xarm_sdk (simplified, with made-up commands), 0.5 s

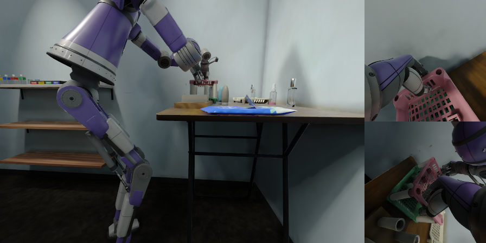R 491 99 887, 38 -21 -90, 49 87 1, 21, tips 15 28 125, 24 66 126, 6 62 126, -10 43 56. L 660 291 887, 0 -1 -100, -49 -87 1, 16, tips 15 -28 124, 24 -61 126, 6 -57 126, -10 -43 56. Base. Camera -29 -830 806, 39 91 -16, 92 -40 0
right.set_servo_cartesian([491.3, 98.6, 887.0, 179.4, 25.8, 150.6])
right.set_gripper_position(189)
right.move_thumb(14.9, 27.8, 125.0)
right.move_index(23.8, 66.0, 125.6)
right.move_middle(5.7, 62.2, 125.5)
right.move_ring(-9.9, 43.1, 55.6)
left.set_servo_cartesian([660.2, 290.7, 886.9, 179.6, -0.5, -29.2])
left.set_gripper_position(141)
left.move_thumb(14.7, -27.9, 124.4)
left.move_index(24.1, -61.1, 125.6)
left.move_middle(6.5, -56.6, 125.8)
left.move_ring(-9.9, -43.2, 55.9)
base.move(0.0, 0.0, 0.0)

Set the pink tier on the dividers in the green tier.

right.set_servo_cartesian([491.1, 98.4, 899.3, 179.8, 25.8, 150.8])
right.set_gripper_position(391)
right.move_thumb(14.9, 17.7, 125.0)
right.move_index(23.8, 79.0, 125.5)
right.move_middle(5.7, 75.6, 125.6)
right.move_ring(-9.9, 39.9, 62.0)
left.set_servo_cartesian([660.3, 290.4, 899.8, 179.8, -0.5, -29.3])
left.set_gripper_position(401)
left.move_thumb(14.7, -15.9, 124.3)
left.move_index(24.1, -76.4, 125.6)
left.move_middle(6.5, -77.2, 124.8)
left.move_ring(-9.8, -40.0, 63.1)
base.move(0.0, -0.1, 0.0)
